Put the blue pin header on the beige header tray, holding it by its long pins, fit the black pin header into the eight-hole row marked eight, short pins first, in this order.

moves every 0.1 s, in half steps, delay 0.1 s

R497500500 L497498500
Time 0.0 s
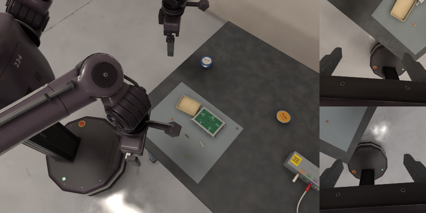C564 R484642292500600500485500401110e417565254 L508646384500600500485500401110e440570419

R497504500 L497504500
R497516500e504520504 L497518500e506520494
R497534497e503538503 L496534499e506538494
R497546497e504546501 L497544497e506546494
R499548499e507546501 L499548499e507546496
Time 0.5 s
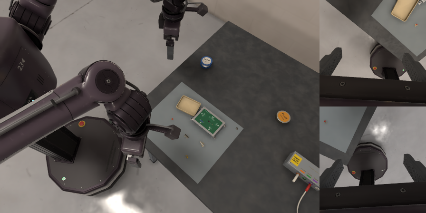C564 R484648292500600500485500401110e417569254 L508652384500600500485500401110e441575420

R497544500e507546501 L497544500e506544497
R497538500e506542503 L497538500e504542496
R496532499e503538506 L496530499e504538493
R496520499e500532508 L496520499e501532490
hold
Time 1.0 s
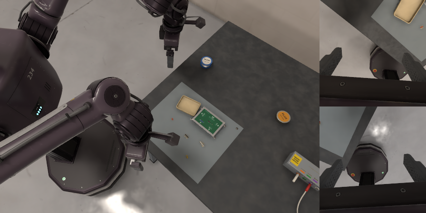C564 R484659292500600500485500401110e418580254 L508664384500600500485500401110e441586420

hold
hold
R497502500 L497500500
hold
R501502499506498497460 L501502496499502499460
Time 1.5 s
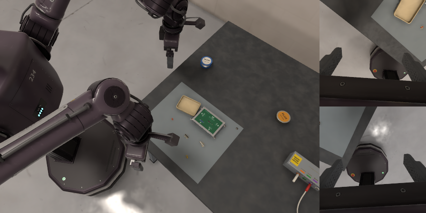C564 R484659292500600500485500401110e417582254 L508664384500600500485500401110e440588419

R508506494514496494460 L507508484499504496460
R518516487528494489460 L518516467497510492460
R533526482548490480500 L533526448494516486500
R541530476562486475500e475602373 L541536431492522483460
R545530475566484473460 L548540421490526479460e537538489
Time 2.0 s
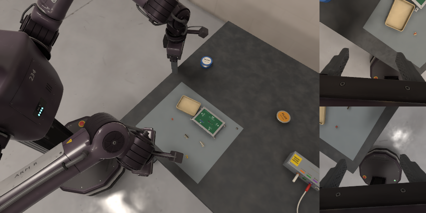C564 R490663290510595528493529405089e415591239 L514669376508600496475498403078e443590418

R545528475569484473460 L552544419489526477460e544554493
R544524476571484472460 L554544421487526476460e541552484
R545522475569486470463 L554544421487526476460
R542520472569486470500 L552542419487528476500
R540518469568486472500 L551542421489526477460
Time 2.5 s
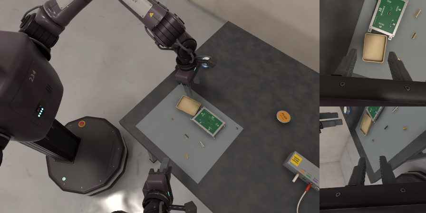C564 R503671283521553582520580443017e407620216 L529681353525595482451497413049e453602415

R537518469564486473500 L550540425489526477500
R530516473557488477500 L545540432489524480500
R520514480541490484500 L534542446490518484500
R511508489525494489500 L523540463493512487500e517532472
R501500499513498493500 L510534484
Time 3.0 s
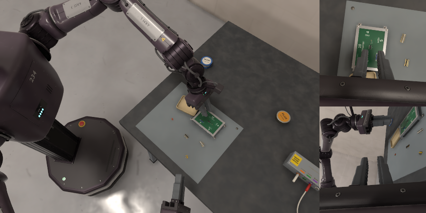C564 R512675275516504599540591490016e414647219 L542694334535588467433499426017e460612406

L500524497500502497500
L497510503
hold
hold
L499500501
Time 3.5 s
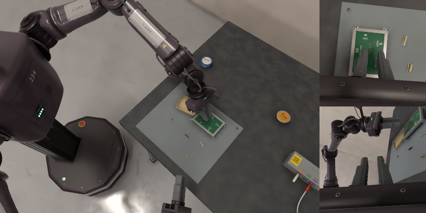C564 R512676275515500599542590493016e415651220 L542698333537587466432500427017e461615405

hold
hold
L497498503
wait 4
L497498503
R496496504 L496496504
hold
L497498503
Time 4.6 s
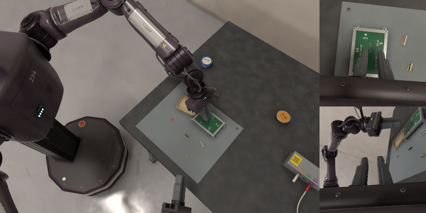C564 R512675275515500599542590493016e415651220 L542698333537587466432500427017e461615405

hold
hold
L493508501
L489520500
L484528499497502500500
L483530497
